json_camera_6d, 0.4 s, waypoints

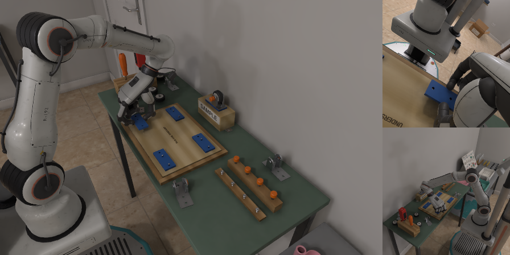R -202 -20 1040, 4 80 60, -86 33 -38, 18, tips 25 40 155, 24 95 156, 9 64 89, -14 61 80, -31 59 73. Base. Camera 665, -3 -78 -62
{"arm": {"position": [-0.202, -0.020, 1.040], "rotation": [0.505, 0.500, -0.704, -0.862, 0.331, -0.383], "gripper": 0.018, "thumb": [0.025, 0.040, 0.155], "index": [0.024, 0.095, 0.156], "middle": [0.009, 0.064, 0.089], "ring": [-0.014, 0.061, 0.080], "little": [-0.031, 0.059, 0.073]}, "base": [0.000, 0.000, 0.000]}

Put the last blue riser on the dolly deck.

{"arm": {"position": [-0.203, -0.011, 1.046], "rotation": [0.505, 0.501, -0.703, -0.862, 0.329, -0.385], "gripper": 0.003, "thumb": [0.026, 0.053, 0.149], "index": [0.025, 0.083, 0.152], "middle": [0.009, 0.064, 0.089], "ring": [-0.015, 0.061, 0.080], "little": [-0.030, 0.059, 0.073]}, "base": [0.000, 0.000, 0.000]}
